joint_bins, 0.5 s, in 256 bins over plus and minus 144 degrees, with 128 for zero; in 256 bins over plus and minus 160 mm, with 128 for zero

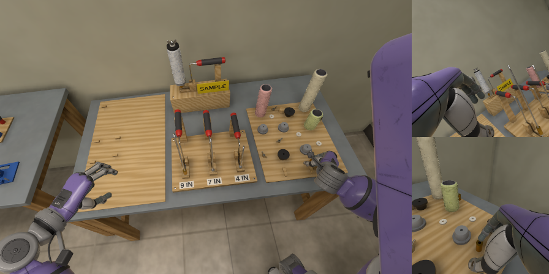R joints 3 32 -11 129 -21 -94 125, 354 -336 68, 49 -1 -87, -4 -100 0, 21, tips 15 21 125, 15 72 126, 7 43 74, -10 40 66. L joints 54 55 -5 78 115 -71 -53, 550 334 312, 27 -53 -81, -58 58 -57, 51, tips 15 -14 124, 24 -80 125, 6 -79 125, -10 -40 66. Torso joints 448. Base. Camera 212 189 861, 49 -24 -84, -51 -86 -6

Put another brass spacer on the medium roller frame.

128 129 130 124 130 130 129 57 128 128 128 128 128 128 128 128 128 128 128 128 128 128 128 128 128 128 128 135 128 128 128 128 128 128 128 128 128 128 128 128 128 128 128 128
